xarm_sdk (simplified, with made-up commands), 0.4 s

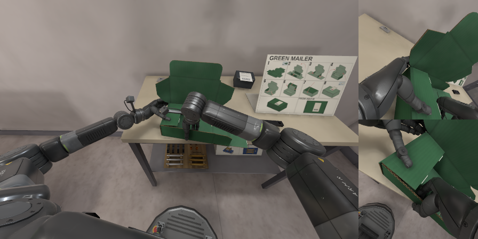R 435 68 899, -32 -6 -95, 93 18 -32, 3, tips 16 30 123, 21 49 124, 7 47 123, -12 48 119, -27 51 109. L 529 169 965, 21 -95 -23, -97 -22 4, 96, tips 15 25 115, 21 -119 115, 3 -120 117, -12 -120 113, -28 -117 92. Base. Head 13 45. Camera 91 21 1385, 66 16 -73, 23 -97 -1
right.set_servo_cartesian([434.8, 67.9, 898.5, -161.2, 0.1, 101.2])
right.set_gripper_position(27)
right.move_thumb(16.3, 30.2, 123.1)
right.move_index(21.4, 49.3, 123.9)
right.move_middle(6.9, 47.3, 122.7)
right.move_ring(-12.2, 48.1, 119.4)
right.move_little(-27.2, 50.9, 109.0)
left.set_servo_cartesian([529.1, 169.1, 965.1, 170.4, -76.8, -67.8])
left.set_gripper_position(850)
left.move_thumb(14.8, 25.3, 114.7)
left.move_index(20.9, -119.1, 115.4)
left.move_middle(3.5, -120.0, 117.0)
left.move_ring(-12.4, -120.5, 113.1)
left.move_little(-28.4, -117.4, 91.9)
base.move(0.0, 0.0, 0.0)
head.move(13.1, 44.8)

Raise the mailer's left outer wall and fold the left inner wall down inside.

right.set_servo_cartesian([427.8, 54.1, 950.0, -172.9, -3.8, 92.9])
right.set_gripper_position(383)
right.move_thumb(15.1, 14.9, 124.4)
right.move_index(21.6, 75.8, 125.3)
right.move_middle(6.0, 72.4, 126.2)
right.move_ring(-12.5, 70.4, 121.6)
right.move_little(-27.9, 73.8, 109.5)
left.set_servo_cartesian([529.7, 168.6, 961.6, 174.0, -76.4, -71.2])
left.set_gripper_position(848)
left.move_thumb(9.0, 24.8, 115.1)
left.move_index(22.0, -119.1, 116.4)
left.move_middle(3.4, -119.9, 117.1)
left.move_ring(-12.5, -120.5, 113.1)
left.move_little(-28.2, -117.5, 91.7)
base.move(0.2, -0.1, 0.0)
